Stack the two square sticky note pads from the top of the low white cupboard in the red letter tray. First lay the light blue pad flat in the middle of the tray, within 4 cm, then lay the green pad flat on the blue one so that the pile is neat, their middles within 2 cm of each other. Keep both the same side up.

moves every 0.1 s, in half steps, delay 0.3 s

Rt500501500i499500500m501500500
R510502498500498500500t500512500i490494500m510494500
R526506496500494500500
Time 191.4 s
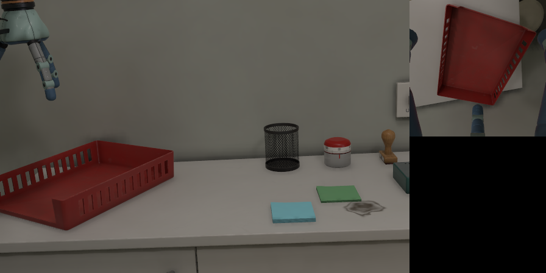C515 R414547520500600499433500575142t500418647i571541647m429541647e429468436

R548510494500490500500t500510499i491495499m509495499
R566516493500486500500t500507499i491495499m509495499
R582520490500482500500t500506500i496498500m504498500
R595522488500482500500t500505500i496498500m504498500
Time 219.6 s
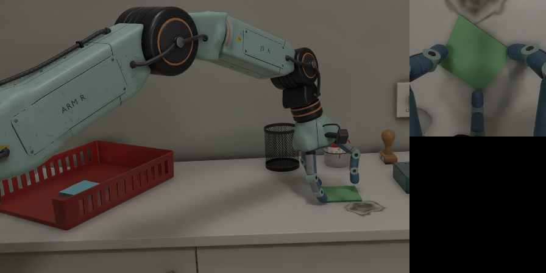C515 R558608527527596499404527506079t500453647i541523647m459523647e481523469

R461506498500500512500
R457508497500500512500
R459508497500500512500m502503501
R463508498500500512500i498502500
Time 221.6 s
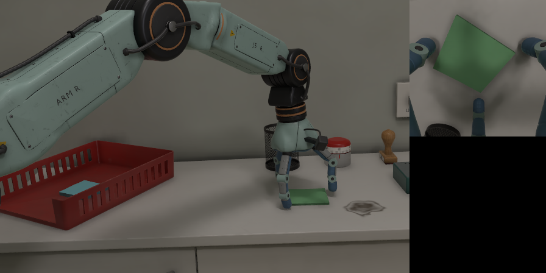C515 R543609526508600500401508507111t500438647i555532646m445533647e479517468

R502504500501502508500
R500502500501502504500
hold
Rt500502500i496497500m504497500
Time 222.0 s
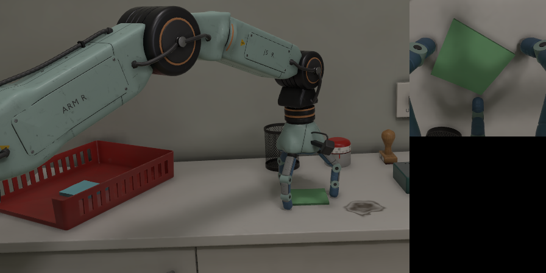C515 R543610525499600500400499508109t500438647i554531646m446531647e482523468

Rt500506501i491495501m509495501
Rt500504500i495497500m504497500
Rt500504500i495498500m504498500
Ri496498500m504498500
Rt500503500i496498500
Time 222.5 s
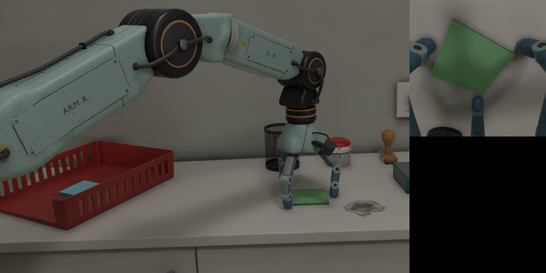C515 R543610525498600500400498509101t500440647i550529647m451528647e483524468

Rt500504500i496497500m504498500
Rt500504500i496497500m504498500
Rt500504500i496497500m504498500
Rt500501500i497499500m502499500
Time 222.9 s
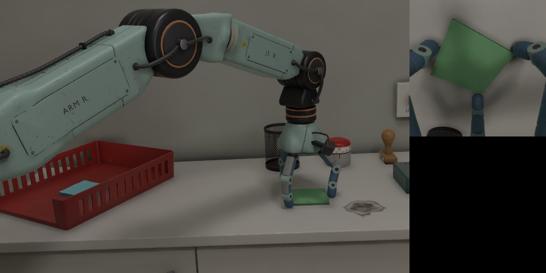C515 R543610525498600500400498509095t500442647i547527647m453527647e483524468

Rt500505500i493497500m507496500
Ri492496500
Rt500506499i491496499m509495499
hold
Rt500507500i491496499m509496499
Rt500507500m509497499
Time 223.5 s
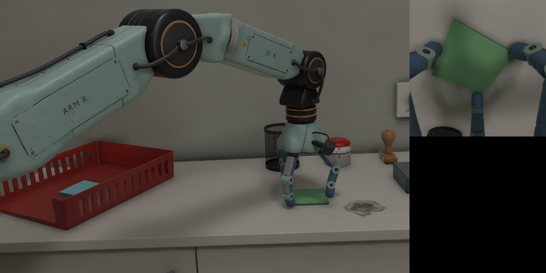C515 R543610525498600500400498509087t500446647i543525647m456525647e483524468

Rt500507500i490495499m509496499
Rt500507500i489494499m510495499
Rt500506500i488494499m511495499
R502506500t500506500i487493499m512494499
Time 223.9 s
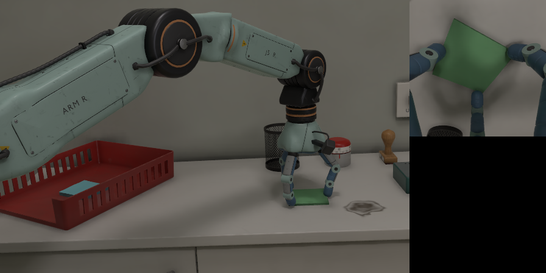C515 R543609525498600501400498509080t500451646i542523646m459523646e483524468

R502504500
hold
hold
hold
R502502500
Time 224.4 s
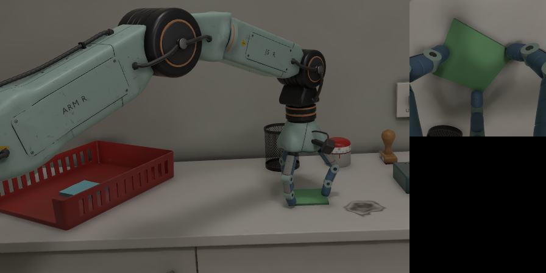C515 R543609525498600500400498509077t500454646i541522647m459522647e483523468

hold
R500502500
R500500500
hold
R500498500
R500494500
R500490500
R500482500500500498500
R500474500
R500468500
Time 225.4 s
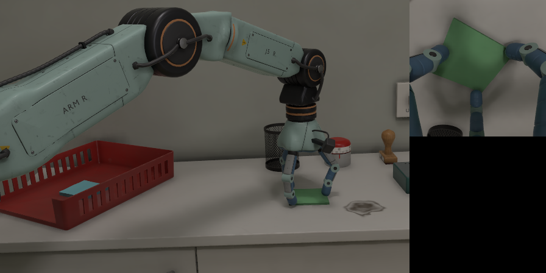C515 R543609525498600500400498509077t500454647i541521647m459521647e483523468

R500468500
R500480500
hold
hold
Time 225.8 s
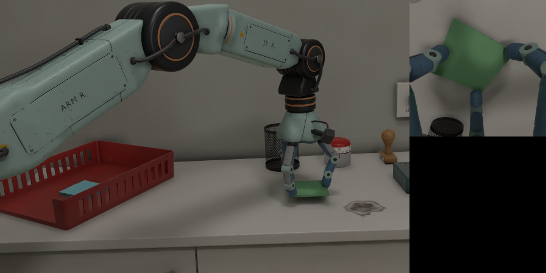C515 R543604525499600500400499509077t500454647i541521647m459521647e482521467

R492498501
R483496505
R473492507500502500500
R463490508500504500500
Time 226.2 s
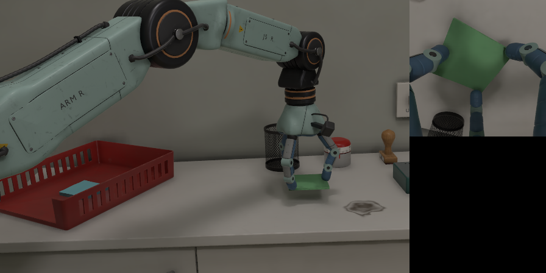C515 R543601525499600500400499509077t500454647i541521647m459521647e482520467

R453486512500506500500
R442486514500508500500
R430482516500510500500
R420480518500510500500
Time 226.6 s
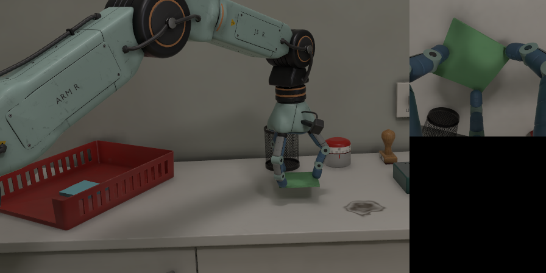C515 R537599527499600500401499511077t500454647i541521647m459521647e477513467

R414478521500510500500
R409476524500510502500
R404474522500508502500
R404476522498508500500i487495498
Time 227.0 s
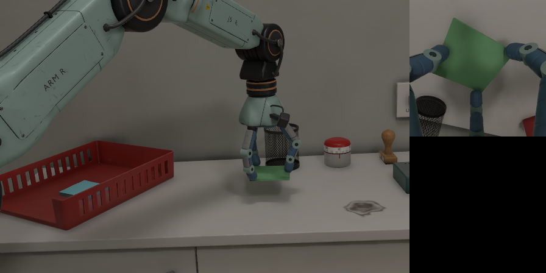C515 R523596530500600500402500517077t500454647i541521647m459521647e470504466

R402476523498510500500
R405478524500510502500
R404478522500510502500
R402480523500510502500
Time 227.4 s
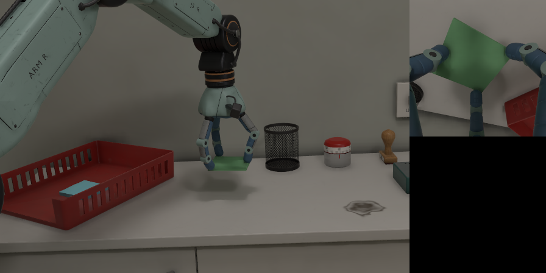C515 R503590535500600500403500524077t500454647i541521647m459521647e460495466

R403486525500508502500
R403490525500508502500
R404494522500510502500
R404494522500510502500
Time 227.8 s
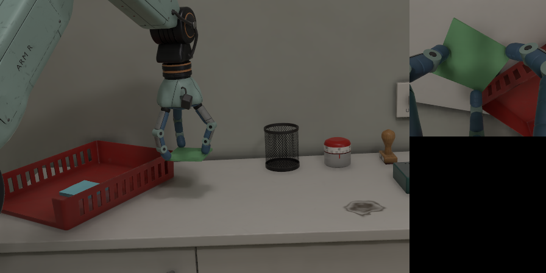C515 R482586540500600500405500532077t500454647i541521647m459521647e450489465

R403498525500508502500
R401500525500508500500
R403506525500510500500
R407512524500510502500
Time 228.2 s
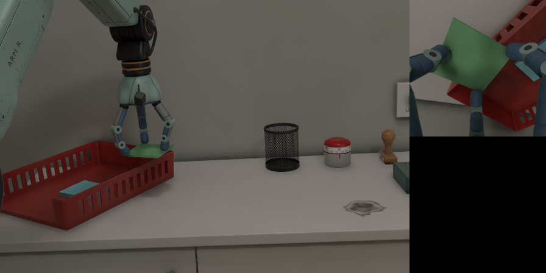C515 R458584545500600500408499539077t500454647i541521647m459521647e440487467

R416526520500510502500
R428540518500510502500
R445550513500510502500
R461554509500508502500
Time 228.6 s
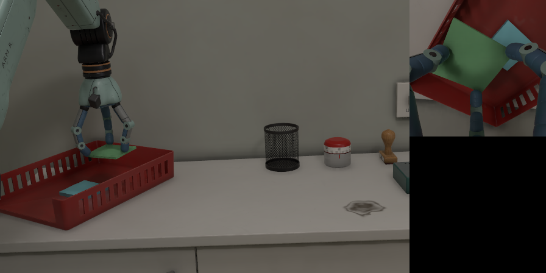C515 R437586550500600500411500545077t500454647i541521647m459521647e433488471

R477552506500508500500
R485548505500510500500
R490538504
R494530501502504502500
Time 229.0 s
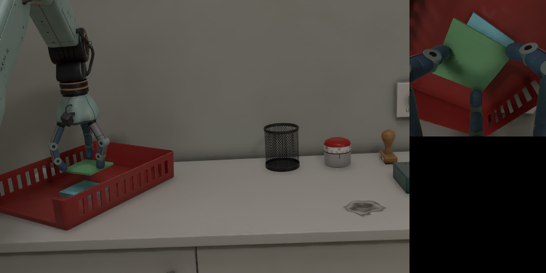C515 R426597553499600500414500552077t500454647i541521647m459521647e429493476

R498522500
R498514500500502500500
hold
hold
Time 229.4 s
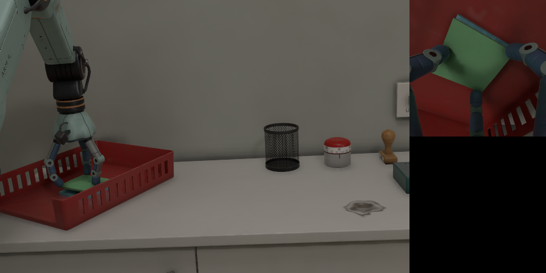C515 R424605553499600500417499556077t500454647i541521647m459521647e429496479

hold
R500500500t500501500i491497499m509498499
R500496500t500487503i506506503m494507503
Rt500474502i522515502m479515502
R500496500t500470500i527518500m473518500
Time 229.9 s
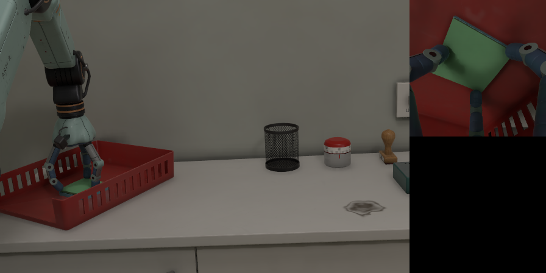C515 R424606553499600500417499556077t500454647i541521647m459521647e429496479

R502496500t500479498i523514497m477514497
R502492500t500489498
R500484500t500494498
R502474500
